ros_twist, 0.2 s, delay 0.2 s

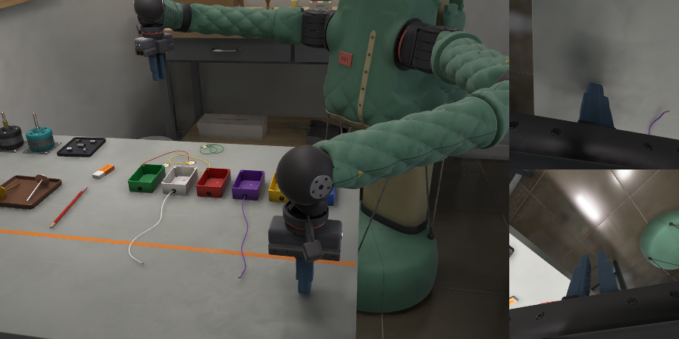R 703 -313 145, 0 0 -100, -98 -18 0, 12. L 930 573 19, 0 0 -100, 64 -77 0, 0. Camera 1378 1035 569, -54 -71 -46, -78 62 -4

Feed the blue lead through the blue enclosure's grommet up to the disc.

right_twist: {linear: {x: 0.000, y: 0.000, z: 0.000}, angular: {x: 0.00, y: 0.00, z: 0.00}}
right_gripper: {position: 0.012}
left_twist: {linear: {x: 0.003, y: -0.001, z: 0.001}, angular: {x: 0.00, y: 0.00, z: 0.00}}
left_gripper: {position: 0.000}
